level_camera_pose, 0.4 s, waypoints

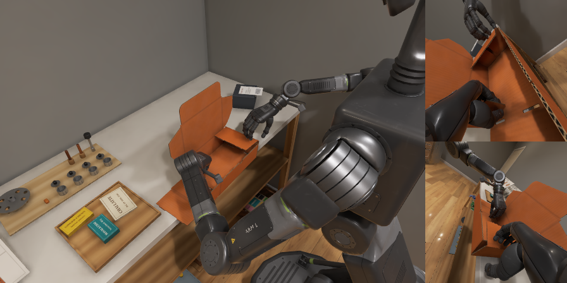R 144 731 893, -25 96 -12, -86 -28 -44, 53, tips 15 13 124, 21 79 125, 4 82 125, -12 81 122, -27 83 109. L -83 800 757, -21 96 20, -46 8 -89, 0, tips 18 -38 124, 23 -50 126, 5 -49 124, -12 -48 121, -27 -50 108. Base. Camera 1639, -3 64 76, 100 5 0
R536683473475596488414472456053t500500500i500500500m500500500r500500500l500500500 L479700439479596520454508411000t500500500i500500500m500500500r500500500l500500500 B500500500

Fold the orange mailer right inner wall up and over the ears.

R536686473477596488414474456051i500500501m501497500 L480705438480596518454506412000t502471486i497517492m500505497r500502500
